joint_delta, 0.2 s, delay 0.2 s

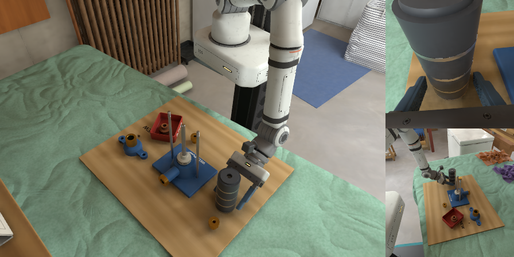R joints -62 63 105 62 -48 -13, 469 457 829, 81 12 -58, 14 -99 0, 71. Torso joints 591. Camera 814 734 1538, -43 -56 -71, -79 61 0

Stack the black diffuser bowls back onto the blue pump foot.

R509506489493504496500
